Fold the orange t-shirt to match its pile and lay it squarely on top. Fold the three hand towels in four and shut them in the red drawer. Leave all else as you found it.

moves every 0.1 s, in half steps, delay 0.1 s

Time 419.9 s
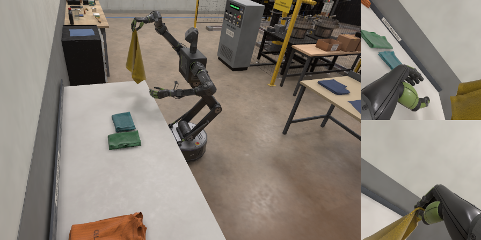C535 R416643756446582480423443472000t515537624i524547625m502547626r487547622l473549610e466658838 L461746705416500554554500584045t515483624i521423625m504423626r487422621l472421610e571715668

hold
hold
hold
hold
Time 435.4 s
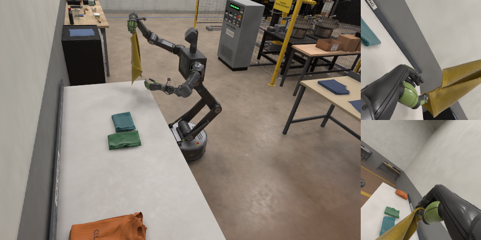C535 R414653774507574433507433426000t513538623i519548625m502546625r487547622l473549610e447688854 L445748750433483572573500568029t515474624i521430625m504430625r488430621l472428610e527727673

L478500549507506506500t500500501i500502500m500503500l500502500
L480500539507504506500t500496499i500503499m500501499r500501500
L485498526504502505500t500502500i501500500m500499500
L495498513i500500501m500501500
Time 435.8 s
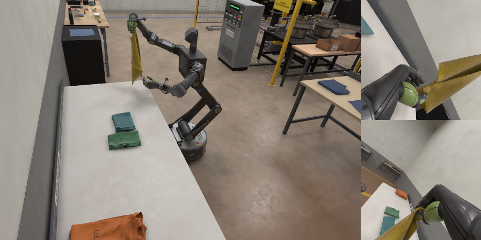C535 R414653775507574433507433426000t513538623i519548625m502546625r487547622l473549610e447688854 L441748759436477573575500566024t515471624i521433625m504432625r488432621l472430610e516731679

L500498504i500499501
Lm500501500
hold
hold
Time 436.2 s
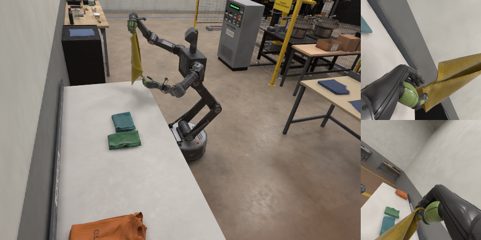C535 R414653775507574433507433426000t513538623i519548625m502546625r487547622l473549610e447688854 L440748760436476573576500565026t515474624i521432626m504433625r488432621l472430610e514732680

hold
hold
L502498499
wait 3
L499500503
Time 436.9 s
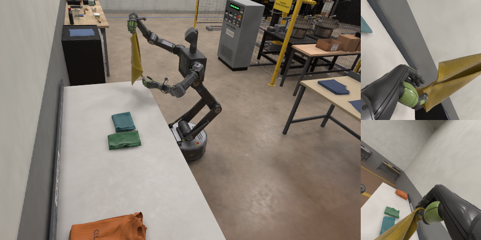C535 R414653775507574433507433426000t513538623i519548625m502546625r487547622l473549610e447688854 L440748760436476573576500565026t515474624i521432626m504432625r488432621l472430610e514732680

L495502504
L491506508
L490506511
L490504513e483502512
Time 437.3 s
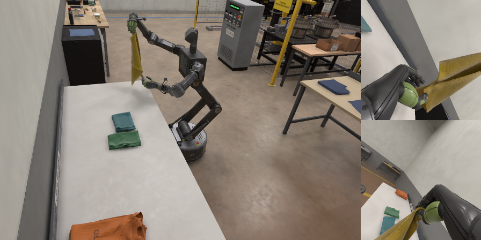C535 R414653775507574433507433426000t513538623i519548625m502546625r487547622l473549610e447688854 L438749760436476573576500565026t515474624i521432626m504432625r488432621l472430610e513733681

L490502513e481498513
L489502516
L490500517
L493500518
